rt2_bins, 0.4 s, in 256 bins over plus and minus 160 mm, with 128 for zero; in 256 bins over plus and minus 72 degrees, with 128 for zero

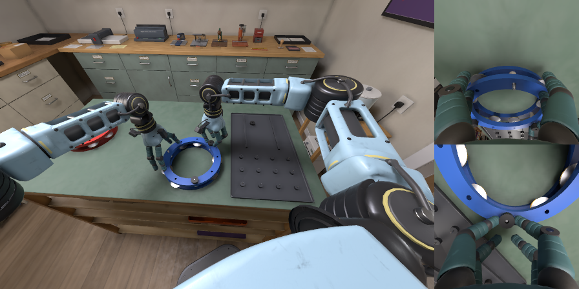R 495 -205 56, 0 0 -100, 89 46 0, 21, tips 18 -18 132, 19 19 131, -19 15 131, -19 -17 131. L 517 -13 47, -13 -17 -98, 79 -61 0, 112, tips 19 66 131, 19 -66 131, -19 -66 131, -19 66 130. Base. Head -26 49. Camera 120 -35 499, 59 -29 -76, -44 -90 0

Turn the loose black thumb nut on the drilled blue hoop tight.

0 116 130 128 128 128 39 248 128 136 125 128 115 123 128 116 123 128 140 123 128 128 128 128 128 128 0 128 128 128 128 128 128 128 128 128 128 128 129 128 128 128 128 128
